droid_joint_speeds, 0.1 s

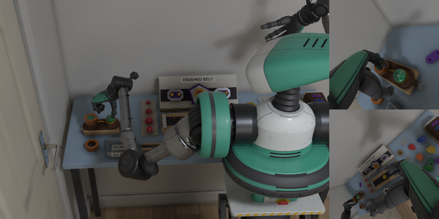R joints 72 22 -20 113 71 -115 135, 441 -44 464, 10 91 -41, 57 -38 -73, 96, tips 15 -12 123, 21 106 124, 4 106 125, -13 107 122, -28 104 102. L joints 7 43 18 101 16 -88 42, 444 560 107, -1 1 -100, -58 -81 -1, 52, tips 15 -14 125, 23 -80 125, 6 -80 125, -10 -40 66, -22 -39 60. Torso joints 321. Base. Camera -868 374 1171, 78 -3 -63, -4 -100 0

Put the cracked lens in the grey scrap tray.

[0.00, 0.00, 0.00, 0.00, 0.00, 0.00, 0.00, 0.00, 0.000, 0.000, 0.000, 0.000, 0.000, 0.000, 0.000, 0.000, 0.000, 0.000, 0.000, 0.000, 0.000, 0.000, 0.000, 0.17, -0.05, -0.20, -0.10, -0.09, 0.02, 0.08, 0.46, 0.000, 0.000, 0.000, 0.000, 0.000, 0.000, 0.000, 0.000, 0.000, 0.000, 0.000, 0.000, 0.000, 0.000, 0.000, 0.000, 0.000, 0.000, 0.00]
